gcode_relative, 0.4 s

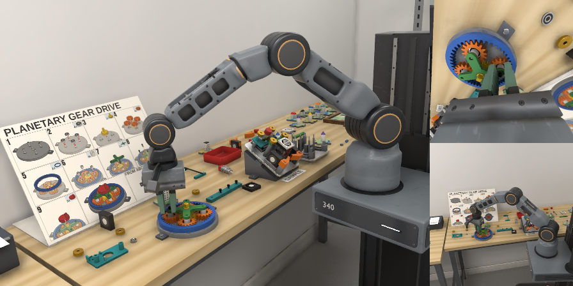R 549 -243 54, -2 0 -100, 82 -57 -1, 15. Base. Camera 1013 544 482, -59 -75 -29, -77 63 -7

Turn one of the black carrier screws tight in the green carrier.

G91 G1 X-16.5 Y4.2 Z0.1 A0.0 B0.0 C0.0 S12.3
M100 (base) 0.3 0.0 0.1
